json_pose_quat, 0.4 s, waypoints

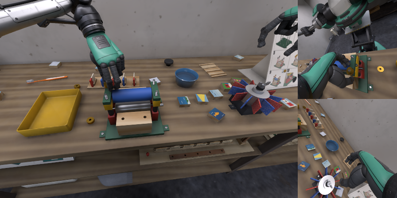R 498 -454 243, 0 0 -100, 91 42 0, 57, tips 15 11 125, 24 82 126, 6 83 126, -10 40 66, -21 40 59. L 488 74 148, 0 0 -100, 84 54 0, 38, tips 15 -20 124, 24 -73 126, 6 -73 125, -10 -40 65, -21 -39 60. Base. Head -7 36. Camera 162 -11 394, 69 -10 -71, -12 -99 2
{"right": {"position": [0.498, -0.454, 0.243], "rotation": [0.000, 0.538, 0.843, 0.002], "gripper": 0.057, "thumb": [0.015, 0.011, 0.125], "index": [0.024, 0.082, 0.126], "middle": [0.006, 0.083, 0.126], "ring": [-0.010, 0.040, 0.066], "little": [-0.021, 0.040, 0.059]}, "left": {"position": [0.488, 0.074, 0.148], "rotation": [0.003, -0.479, -0.878, 0.000], "gripper": 0.038, "thumb": [0.015, -0.020, 0.124], "index": [0.024, -0.073, 0.126], "middle": [0.006, -0.073, 0.125], "ring": [-0.010, -0.040, 0.065], "little": [-0.021, -0.039, 0.060]}, "base": [0.000, 0.000, 0.000], "head": [-0.121, 0.621]}

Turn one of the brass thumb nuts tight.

{"right": {"thumb": [0.015, 0.010, 0.125]}, "left": {"position": [0.487, 0.076, 0.148], "rotation": [0.003, -0.256, -0.967, -0.001], "index": [0.023, -0.073, 0.125], "middle": [0.007, -0.073, 0.125]}, "head": [-0.123, 0.621]}
